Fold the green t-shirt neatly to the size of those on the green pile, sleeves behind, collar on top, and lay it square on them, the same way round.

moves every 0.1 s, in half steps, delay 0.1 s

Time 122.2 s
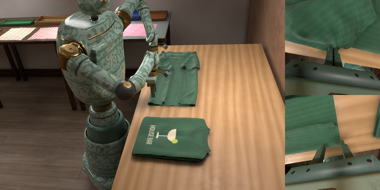C534 R495732599500600501484501401046e464680533 L498746704498600500484500401003e477637748

L506480501501498506500
L508478502501498506500
L511476502501498506500e488496504
L512474503500498507500e493498500
L516472505502498508500e498496499
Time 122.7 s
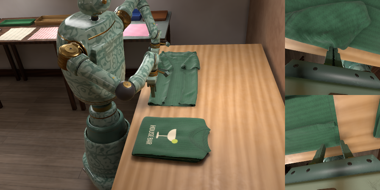C534 R495732598500600501484501401046e464680533 L500740704493600501486500401003e475635748

L520470505502498508500e497496501
L525468506502498508500e501498498
L526464507503496511500
L532460508503494514500
L540458511503494514500
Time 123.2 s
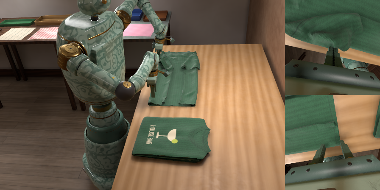C534 R495732598500600501484501401046e464680533 L506731706484599502489501401003e476635748

L550454514504494512500
L559452518504492512500
L564460518506492513500
L564474518505492515500
L561498519506490513500
